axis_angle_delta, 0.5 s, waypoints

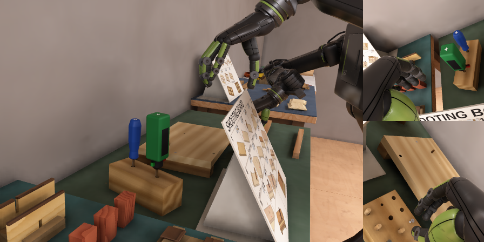R 361 -35 95, 11 3 -99, 93 36 11, 15, tips 15 32 125, 24 62 125, 6 62 125, -10 40 66, -21 39 60. L 439 399 321, 0 0 -100, -98 -20 0, 73, tips 15 -3 124, 21 -91 125, 4 -91 125, -12 -91 122, -27 -89 109. Base. Camera 414 1060 408, 17 -95 -26, -98 -19 7

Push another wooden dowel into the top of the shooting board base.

right position: -0.8 0.2 -1.5; rotation: -0.30 -0.85 -0.43 0.3; thumb: 0.0 -0.1 0.0; index: 0.0 0.0 0.0; middle: 0.0 0.0 0.0; ring: 0.0 0.0 0.0; little: 0.0 0.0 -0.1
left position: 0.0 -0.1 0.0; gripper: 7.3; thumb: 0.0 0.0 0.0; index: 0.0 0.0 0.0; middle: 0.0 0.0 0.0; ring: 0.0 0.0 0.0; little: -0.1 -0.3 -0.1
base: 0.0 0.0 0.0
